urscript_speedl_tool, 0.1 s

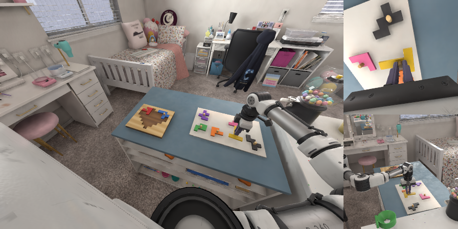R 363 517 383, 0 100 0, -40 0 -92, 11. Base. Camera 594, 0 71 71, 100 0 0

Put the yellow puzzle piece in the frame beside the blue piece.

speedl(in_tool([-0.220, 0.006, -0.059, 0.00, 0.02, 0.53]), a=5)
rq_move(255)
set_base([0.000, 0.000, 0.00])
